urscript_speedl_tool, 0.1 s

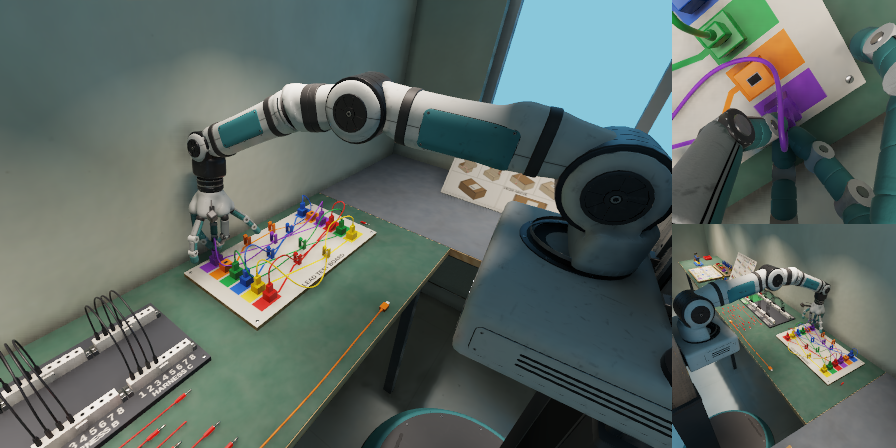R -276 538 715, -1 99 -16, -81 9 58, 0, tips 0 -9 147, 74 -24 147, 5 6 145, -3 5 144, -112 -36 129. Base. Camera 1367, 4 54 84, 100 -7 0

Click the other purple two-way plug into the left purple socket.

speedl(in_tool([-0.003, 0.004, -0.025, 0.00, 0.00, 0.00]), a=5)
rq_move(254)
set_thumb([0.000, -0.073, 0.041])
set_index([0.000, 0.000, 0.000])
set_middle([0.066, 0.034, 0.035])
set_ring([-0.003, -0.035, -0.015])
set_little([0.000, 0.000, 0.000])
set_base([0.000, 0.000, 0.00])
